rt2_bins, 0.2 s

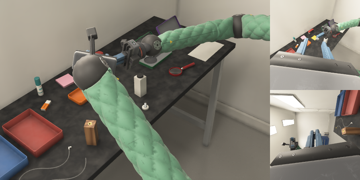R 837 -406 283, 84 54 2, 15 -20 -97, 6. L 868 -196 454, -3 -93 -37, -96 13 -23, 46. Camera 823 631 986, -6 -77 -63, -99 10 -3

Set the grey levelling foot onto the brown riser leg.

0 130 127 145 155 121 131 255 126 102 124 132 126 125 148
